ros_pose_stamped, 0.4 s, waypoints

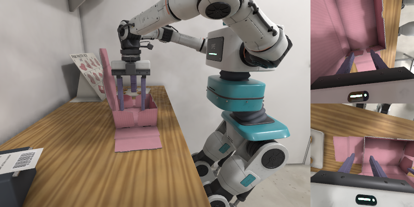R 512 -33 105, 0 0 -100, -5 100 0, 60. L 496 200 86, 2 0 -100, -100 -5 -2, 65. Base. Camera 422 812 290, -2 -95 -30, -100 2 -1
right_pose: {position: {x: 0.5115, y: -0.0325, z: 0.1050}, orientation: {x: -0.026, y: 1.000, z: 0.001, w: 0.002}}
right_gripper: {position: 0.0596}
left_pose: {position: {x: 0.4961, y: 0.2004, z: 0.0864}, orientation: {x: -0.725, y: 0.688, z: -0.007, w: 0.008}}
left_gripper: {position: 0.0647}
base: {forward: 0.0000, left: 0.0000, turn_left: 0.000}

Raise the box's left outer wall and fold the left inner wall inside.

right_pose: {position: {x: 0.5146, y: -0.0309, z: 0.0912}, orientation: {x: -0.035, y: 0.999, z: -0.002, w: -0.002}}
right_gripper: {position: 0.0526}
left_pose: {position: {x: 0.4963, y: 0.2021, z: 0.0740}, orientation: {x: -0.726, y: 0.688, z: 0.001, w: -0.001}}
left_gripper: {position: 0.0652}
